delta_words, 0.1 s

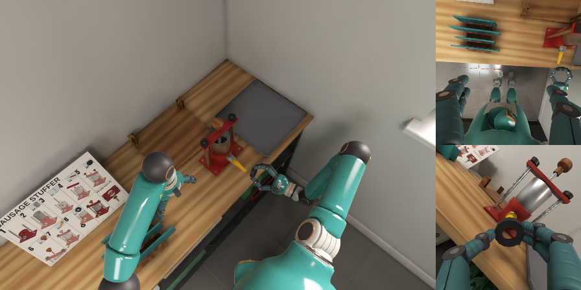R 100 1208 487, -86 8 51, 30 -72 62, 41, tips 0 -29 145, 12 29 146, -12 30 146. L -174 850 270, 0 100 0, 69 0 73, 126, tips 0 75 145, 12 -74 147, -12 -74 147. Base. Camera 2076, -5 88 46, 100 6 0

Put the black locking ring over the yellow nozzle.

R left 13 down 8 near 6 tipnear 2 cw 11 tipleft 6 close 15t500515496i500486497m500486497 L right 0
